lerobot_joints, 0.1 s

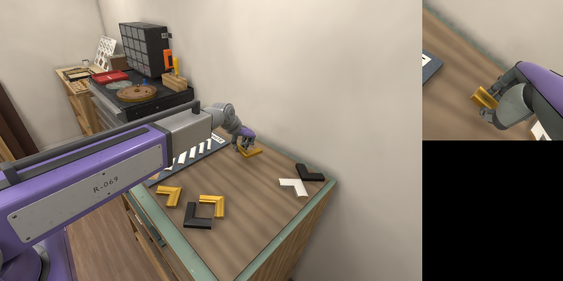R joints -13 85 138 -13 -49 20, 766 149 80, 2 -1 -100, 100 -3 2, 21, tips 17 31 123, 21 68 123, 3 66 124, -8 32 78, -19 33 70. Torso joints 693. Base. Camera 244 -320 590, 51 65 -57, 79 -61 1
{"j1.pos": -13.1, "j2.pos": 85.1, "j3.pos": 138.3, "j4.pos": -12.9, "j5.pos": -48.8, "j6.pos": 20.1, "grip.pos": 22, "thumb_x.pos": 17.1, "thumb_y.pos": 31.0, "thumb_z.pos": 122.8, "index_x.pos": 21.1, "index_y.pos": 67.8, "index_z.pos": 123.2, "middle_x.pos": 2.9, "middle_y.pos": 65.6, "middle_z.pos": 124.4, "ring_x.pos": -8.3, "ring_y.pos": 31.6, "ring_z.pos": 77.8, "little_x.pos": -18.5, "little_y.pos": 32.8, "little_z.pos": 70.3, "t1.pos": 692.6, "forward.pos": 0.0, "left.pos": 0.0, "turn_left.pos": 0.0}

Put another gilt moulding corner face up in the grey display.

{"j1.pos": -13.1, "j2.pos": 84.9, "j3.pos": 120.8, "j4.pos": 2.7, "j5.pos": -46.8, "j6.pos": -4.8, "grip.pos": 7, "thumb_x.pos": 17.6, "thumb_y.pos": 49.5, "thumb_z.pos": 116.1, "index_x.pos": 21.0, "index_y.pos": 60.1, "index_z.pos": 121.9, "middle_x.pos": 3.7, "middle_y.pos": 56.3, "middle_z.pos": 121.2, "ring_x.pos": -8.3, "ring_y.pos": 31.5, "ring_z.pos": 77.6, "little_x.pos": -18.3, "little_y.pos": 33.0, "little_z.pos": 70.6, "t1.pos": 692.6, "forward.pos": 0.1, "left.pos": 0.0, "turn_left.pos": 0.0}
